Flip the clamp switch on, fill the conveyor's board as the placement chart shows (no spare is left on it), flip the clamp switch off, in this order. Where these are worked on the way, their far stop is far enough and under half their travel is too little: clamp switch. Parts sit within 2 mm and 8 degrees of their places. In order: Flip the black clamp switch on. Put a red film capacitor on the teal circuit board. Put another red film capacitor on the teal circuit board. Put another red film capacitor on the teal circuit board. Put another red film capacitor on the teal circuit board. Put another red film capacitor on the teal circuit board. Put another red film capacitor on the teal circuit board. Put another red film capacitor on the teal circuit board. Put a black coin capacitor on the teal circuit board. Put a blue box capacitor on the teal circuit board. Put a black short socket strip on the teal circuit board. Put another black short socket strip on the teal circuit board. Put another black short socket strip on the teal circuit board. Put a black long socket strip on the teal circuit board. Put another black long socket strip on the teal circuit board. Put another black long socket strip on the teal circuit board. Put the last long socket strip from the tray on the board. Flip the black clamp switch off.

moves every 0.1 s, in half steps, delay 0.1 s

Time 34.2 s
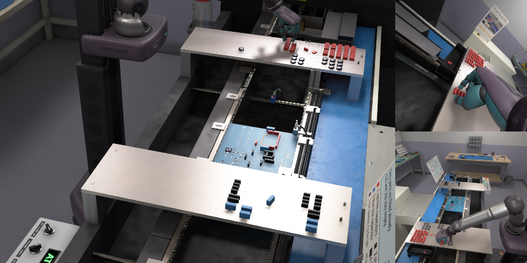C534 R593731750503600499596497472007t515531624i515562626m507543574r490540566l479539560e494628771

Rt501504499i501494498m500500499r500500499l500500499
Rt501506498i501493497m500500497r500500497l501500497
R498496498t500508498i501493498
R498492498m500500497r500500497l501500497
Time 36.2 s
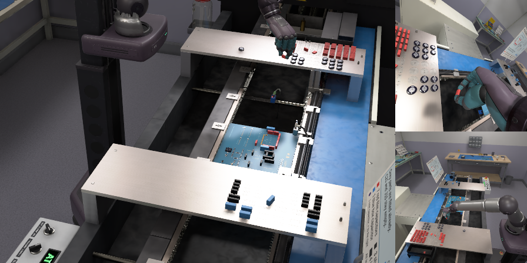C534 R581721694502600498560497420005t515532625i516560626m507544567r490541559l479540554e499631768

R472500381500546500500
R472500381500546500500
R470504383498546500500
R470508383498548498500
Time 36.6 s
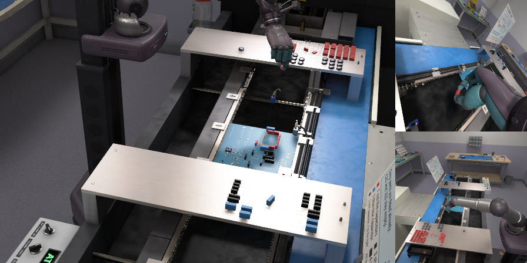C534 R576721674501600498535498406005t516532625i516561626m507544567r490542558l478540553e508638763

R470518385498548498500
R472528385500546500500e558574441
R473538389500546500500
R471546391500546500500
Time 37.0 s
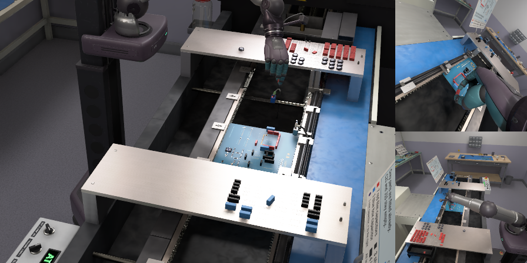C534 R571725651500600497504497400005t516532625i516561626m507544567r490542558l478540553e520652752

R472550395498546500500
R472554395498546500500
R474558395500538498500
R473562393500524498500
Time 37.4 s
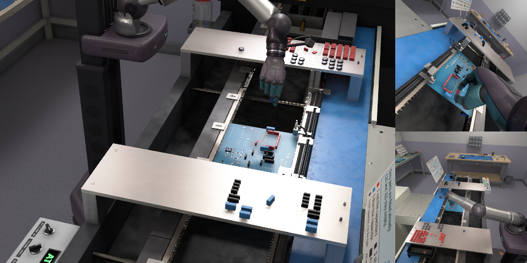C534 R567733635499600497480497402005t516532625i516561626m507544567r490542558l478540553e526662742

R475566403
R478570420
R484568446
R491560471
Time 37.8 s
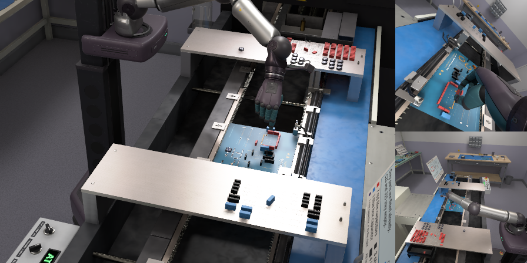C534 R564745619499600497473497404005t516532625i516561626m507544567r490542558l478540553e528673725

R496542490t500506498
hold
hold
hold
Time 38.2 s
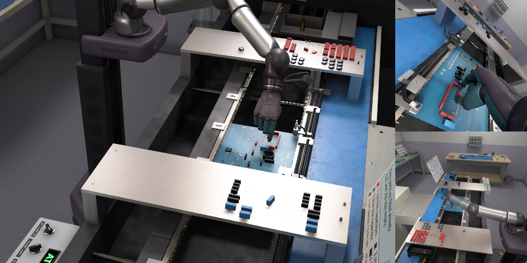C534 R563752617500600497473497404005t516532624i516560626m507544567r490542558l478540553e528678722

R498500500500502500500
hold
hold
hold
hold
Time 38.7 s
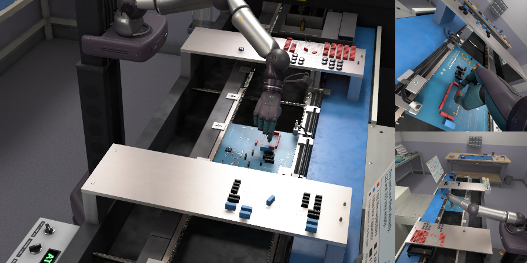C534 R563752617499600497472497404005t516532624i516560626m507544567r490542558l478540553e528679721

R498498502
R499496504
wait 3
R498504500500498500500
R498508498
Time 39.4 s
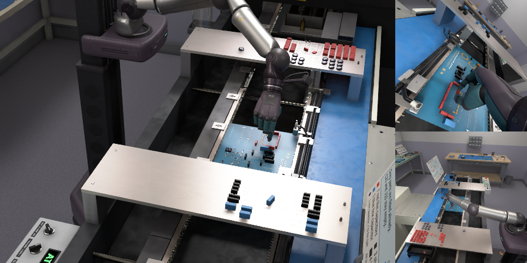C534 R563752617499600497472497404005t516532624i516560626m507544567r490542558l478540553e528679722

R498512498
R498512500
hold
R498506502
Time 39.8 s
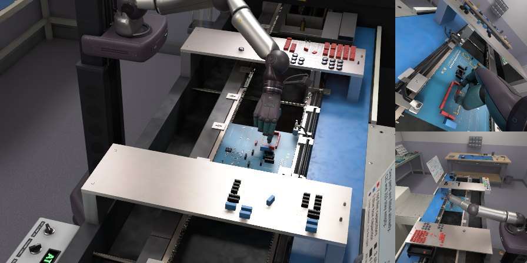C534 R563754617499600497473497404005t516532624i516560626m507544567r490542558l478540553e528679721

R498504500
hold
R496502499
hold
